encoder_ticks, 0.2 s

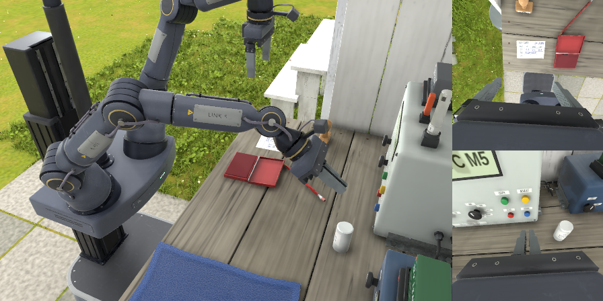R joints -23 52 -6 54 -45 35 40, 767 -55 990, 79 1 -61, 1 -100 0, 6. L joints -19 23 1 51 -21 111 14, 473 199 1134, 0 0 -100, 0 -100 0, 110. Torso joints 390. Camera 800 -720 1580, -34 71 -61, 91 41 -3
1781,2634,1977,2665,1538,2446,2499,6,1835,2315,2063,2634,1812,3310,2202,110,390

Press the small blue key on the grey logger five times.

1741,2552,1960,2755,1529,2459,2525,39,1835,2316,2063,2632,1812,3310,2201,110,390
